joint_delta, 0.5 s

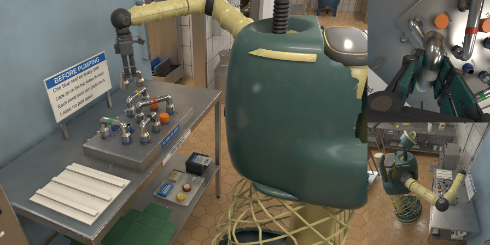R joints 112 55 77 112 104 91 28, 676 -254 245, -1 -1 -100, -46 89 0, 27. Torso joints 629. Base. Camera 51 925 750, 27 -81 -51, -96 -28 -6

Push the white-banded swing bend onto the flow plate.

R511398491529528449939489 B500500500
